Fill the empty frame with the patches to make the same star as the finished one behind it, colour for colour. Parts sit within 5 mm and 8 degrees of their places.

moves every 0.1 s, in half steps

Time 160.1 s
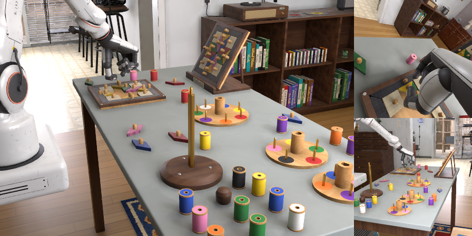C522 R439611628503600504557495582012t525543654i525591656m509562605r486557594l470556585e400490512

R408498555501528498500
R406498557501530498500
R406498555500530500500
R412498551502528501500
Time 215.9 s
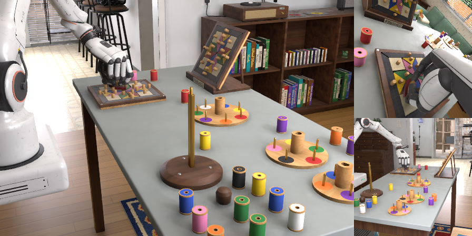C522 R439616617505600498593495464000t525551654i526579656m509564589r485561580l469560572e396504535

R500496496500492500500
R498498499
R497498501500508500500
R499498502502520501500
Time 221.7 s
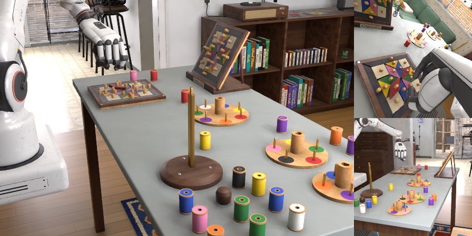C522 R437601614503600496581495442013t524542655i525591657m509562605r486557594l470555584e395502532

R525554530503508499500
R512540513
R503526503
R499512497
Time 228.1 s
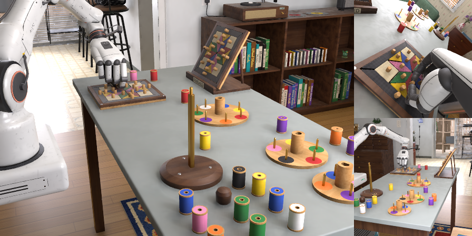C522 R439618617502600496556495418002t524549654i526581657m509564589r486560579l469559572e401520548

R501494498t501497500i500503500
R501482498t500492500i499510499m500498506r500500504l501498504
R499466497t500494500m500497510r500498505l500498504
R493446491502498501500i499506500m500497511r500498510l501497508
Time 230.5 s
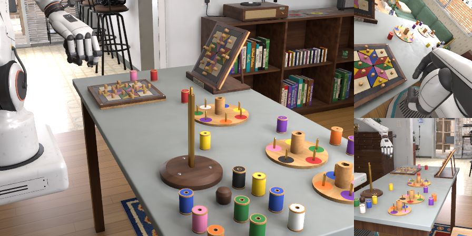C522 R417589587504600498584495446013t524542654i525591657m509562606r486557594l470555584e389487506

hold
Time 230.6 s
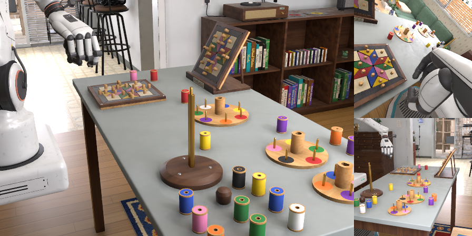C522 R417589587504600498584495446013t524542654i525591657m509562606r486557594l470555584e389487506

hold
hold
hold
hold
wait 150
done
